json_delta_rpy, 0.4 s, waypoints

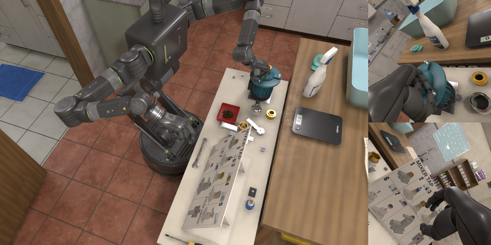R 386 -392 1072, 43 -20 -88, 86 41 32, 35, tips 15 22 125, 24 72 126, 6 72 125, -10 40 66, -21 39 60. L 485 153 967, 3 4 -100, -61 -79 -5, 2, tips 18 -34 106, 19 -58 108, 6 -45 64, -10 -42 58, -22 -41 52. Base. Camera 708 -831 1976, -33 46 -82, 85 53 -4

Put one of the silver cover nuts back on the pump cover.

{"right": {"position": {"x": 0.7, "y": 0.5, "z": -0.6}, "thumb": {"thumb_x": 0.2, "thumb_y": -0.5, "thumb_z": 0.0}, "index": {"index_x": 0.0, "index_y": 0.1, "index_z": 0.0}, "middle": {"middle_x": 0.0, "middle_y": -0.7, "middle_z": -0.1}, "ring": {"ring_x": 0.0, "ring_y": 0.1, "ring_z": 0.0}, "little": {"little_x": 0.3, "little_y": -0.1, "little_z": 0.1}}, "left": {"position": {"x": 0.0, "y": 0.0, "z": -4.0}, "rotation": {"roll": 0.1, "pitch": 0.0, "yaw": -6.1}, "grip": 0.01, "thumb": {"thumb_x": -0.1, "thumb_y": -1.7, "thumb_z": -1.2}, "index": {"index_x": 0.7, "index_y": 3.9, "index_z": -2.0}, "middle": {"middle_x": 0.0, "middle_y": 0.0, "middle_z": -0.1}, "ring": {"ring_x": -0.1, "ring_y": -0.1, "ring_z": -0.2}, "little": {"little_x": 0.3, "little_y": 0.0, "little_z": -0.1}}, "base": {"forward": 0.2, "left": -0.4, "turn_left": 0.0}}
